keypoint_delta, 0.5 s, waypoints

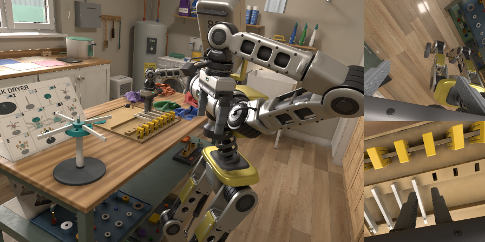R -137 527 1441, 0 100 -1, -47 -1 -88, 24. L 100 243 636, 0 100 0, -29 0 96, 110. Base. Camera 631, 4 37 93, 99 -11 0

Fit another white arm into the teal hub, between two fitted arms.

R508520520499500503499501502 L500500500
